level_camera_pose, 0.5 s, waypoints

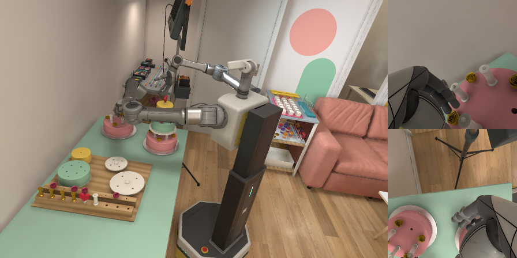R -161 688 1722, -69 41 -60, 31 91 27, 104, tips 9 -10 133, 25 112 135, 6 113 135, -11 113 131. L -369 864 1555, -4 100 0, 100 4 1, 34, tips 14 -26 134, 25 -76 136, 7 -76 136, -11 -43 71. Base. Camera 1027, 7 50 86, 99 -15 0
R460672680431541440531591527104t500500500i500500500m500500500r500500500 L408716639496600500600504501034t500500500i500500500m500500500r500500500 B500500500

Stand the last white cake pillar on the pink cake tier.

L410712599496600499597504523035
